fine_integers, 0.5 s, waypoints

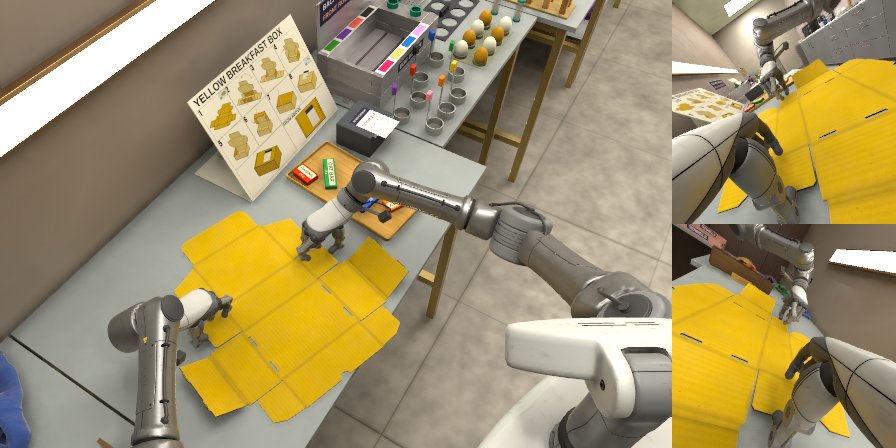R 718 -145 816, 0 21 -98, 21 96 20, 31, tips 14 16 123, 17 81 124, 7 47 80, -11 43 72. L 715 141 815, 0 -20 -98, -24 95 -20, 31, tips 14 -17 123, 17 -80 123, 6 -47 81, -10 -43 71. Base. Camera 63 347 1969, 48 -40 -78, -64 -77 0
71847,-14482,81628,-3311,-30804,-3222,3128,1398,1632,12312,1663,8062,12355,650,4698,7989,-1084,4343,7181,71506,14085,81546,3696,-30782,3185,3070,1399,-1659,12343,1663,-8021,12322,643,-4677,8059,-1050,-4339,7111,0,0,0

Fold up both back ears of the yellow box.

71893,-12114,85986,-4057,-29817,-6444,2102,1592,2708,12149,1612,8041,12374,651,4698,7998,-1083,4342,7189,71498,11673,85886,4390,-29809,6500,2101,1603,-2717,12129,1643,-7986,12327,644,-4726,8038,-1129,-4340,7174,2,10,0
